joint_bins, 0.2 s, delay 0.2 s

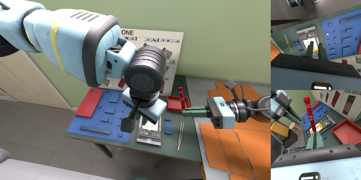R joints 101 69 -81 121 -47 37 -42, 442 -139 97, 6 91 -42, 91 -23 -35, 7. L joints 144 16 -103 117 104 -76 67, 387 16 104, 1 0 -100, 49 87 1, 17. Torso joints 303. Base. Head 9 49. Camera 223 12 438, 65 10 -75, 15 -99 0

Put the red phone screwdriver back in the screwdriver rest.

151 123 112 142 73 138 215 0 123 134 127 132 121 128 92 39 128 128 128 128 128 128
